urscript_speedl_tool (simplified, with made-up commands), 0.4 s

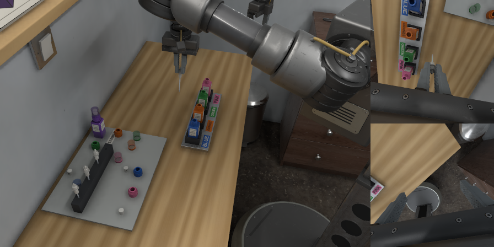R 308 611 1231, 0 100 0, 68 0 73, 110. L -1 604 913, 0 100 0, -97 0 23, 10. Base. Camera 815, 2 68 73, 100 -3 0

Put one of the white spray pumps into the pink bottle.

right: speedl(in_tool([0.000, 0.000, 0.000, 0.00, 0.00, 0.00]), a=5)
right: rq_move(0)
left: speedl(in_tool([-0.196, -0.127, -0.021, 0.00, 0.00, 0.00]), a=5)
left: rq_move(255)
set_base([0.000, 0.000, 0.000])
